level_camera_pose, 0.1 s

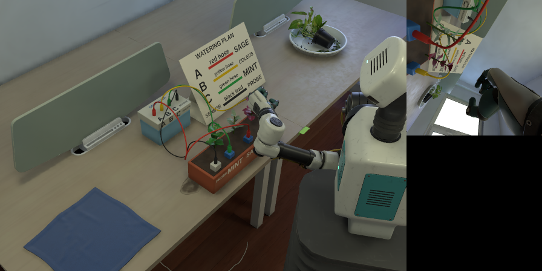R 227 1015 1315, 53 14 84, -84 -8 54, 15, tips 17 26 106, 17 68 108, 6 43 74, -10 40 66, -21 39 59. Base. Camera 1296, 0 68 74, 100 0 0
R557754579553514584416492554015t500500500i500500500m500500500r500500500l500500500 B500500500

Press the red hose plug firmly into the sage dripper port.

R559760574534511593406497535015
